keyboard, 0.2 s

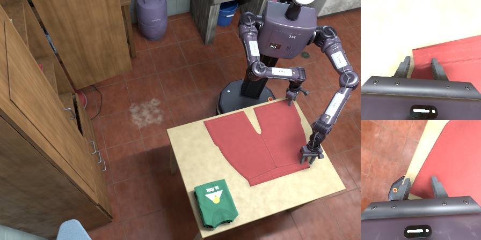R 800 1709 1034, 19 96 -19, -68 -1 -73, 48. L 814 1708 609, 0 93 -37, -100 -1 -2, 48. Base. Camera 2505, 3 89 46, 100 -3 0

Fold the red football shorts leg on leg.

R> x7 L> x6
